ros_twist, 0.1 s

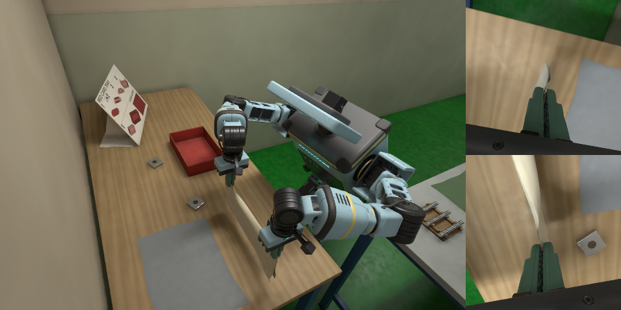R 567 -49 971, 0 0 -100, 99 -11 0, 3. L 609 257 970, -2 1 -100, 99 -12 -2, 3. Base. Camera 993 531 1688, -46 -62 -63, -83 55 6

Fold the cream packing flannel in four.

right_twist: {linear: {x: 0.047, y: -0.040, z: -0.020}, angular: {x: -0.04, y: -0.03, z: 0.00}}
right_gripper: {position: 0.005}
left_twist: {linear: {x: 0.043, y: -0.046, z: -0.025}, angular: {x: -0.01, y: -0.03, z: -0.01}}
left_gripper: {position: 0.003}
cmd_vel: {linear: {x: 0.000, y: 0.000}, angular: {z: 0.00}}
